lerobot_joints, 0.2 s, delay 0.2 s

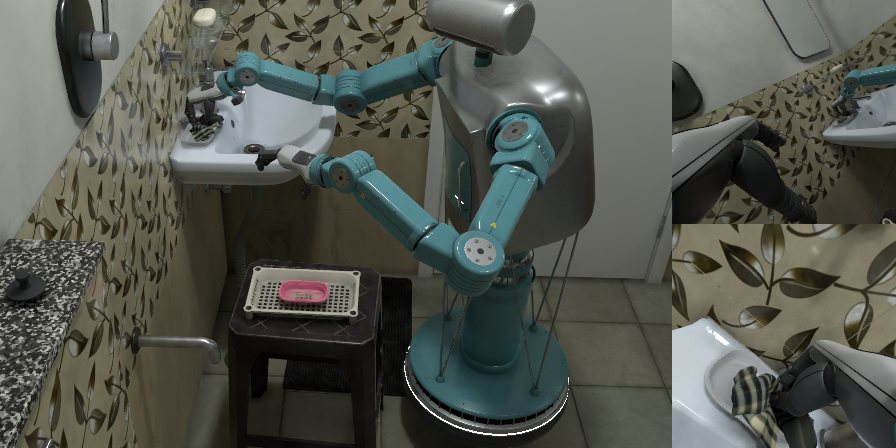R joints 67 25 -13 60 15 -62 16, 756 -414 847, 22 -7 -97, 93 -28 23, 0, tips 14 36 125, 21 49 125, 4 49 125. L joints 72 55 -47 115 74 -41 19, 575 125 988, 25 -51 -82, -70 49 -52, 91, tips 15 6 124, 21 -100 126, 4 -100 126. Torso joints 186. Base. Camera 706 1509 1849, -14 -81 -58, -99 17 1
{"right_j1.pos": 66.8, "right_j2.pos": 25.3, "right_j3.pos": -13.1, "right_j4.pos": 60.5, "right_j5.pos": 14.8, "right_j6.pos": -61.9, "right_j7.pos": 15.6, "right_grip.pos": 0, "right_thumb_x.pos": 14.1, "right_thumb_y.pos": 36.1, "right_thumb_z.pos": 125.2, "right_index_x.pos": 21.3, "right_index_y.pos": 49.3, "right_index_z.pos": 125.3, "right_middle_x.pos": 4.1, "right_middle_y.pos": 48.6, "right_middle_z.pos": 125.3, "left_j1.pos": 71.6, "left_j2.pos": 54.7, "left_j3.pos": -47.3, "left_j4.pos": 115.4, "left_j5.pos": 74.4, "left_j6.pos": -41.5, "left_j7.pos": 19.5, "left_grip.pos": 95, "left_thumb_x.pos": 14.6, "left_thumb_y.pos": 6.1, "left_thumb_z.pos": 124.5, "left_index_x.pos": 20.9, "left_index_y.pos": -99.6, "left_index_z.pos": 125.8, "left_middle_x.pos": 4.0, "left_middle_y.pos": -99.7, "left_middle_z.pos": 125.7, "t1.pos": 185.6, "forward.pos": 0.0, "left.pos": 0.0, "turn_left.pos": 0.0}

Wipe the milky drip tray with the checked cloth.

{"right_j1.pos": 66.1, "right_j2.pos": 19.8, "right_j3.pos": -16.4, "right_j4.pos": 64.6, "right_j5.pos": 8.2, "right_j6.pos": -65.6, "right_j7.pos": 22.9, "right_grip.pos": 0, "right_thumb_x.pos": 19.3, "right_thumb_y.pos": 72.9, "right_thumb_z.pos": 107.4, "right_index_x.pos": 18.1, "right_index_y.pos": 24.9, "right_index_z.pos": 112.5, "right_middle_x.pos": 5.2, "right_middle_y.pos": 38.0, "right_middle_z.pos": 119.4, "left_j1.pos": 71.7, "left_j2.pos": 54.6, "left_j3.pos": -47.3, "left_j4.pos": 115.4, "left_j5.pos": 74.4, "left_j6.pos": -41.5, "left_j7.pos": 19.5, "left_grip.pos": 94, "left_thumb_x.pos": 14.6, "left_thumb_y.pos": 5.3, "left_thumb_z.pos": 124.5, "left_index_x.pos": 20.8, "left_index_y.pos": -98.9, "left_index_z.pos": 125.8, "left_middle_x.pos": 4.0, "left_middle_y.pos": -99.9, "left_middle_z.pos": 125.7, "t1.pos": 185.2, "forward.pos": 0.0, "left.pos": -0.2, "turn_left.pos": 0.0}
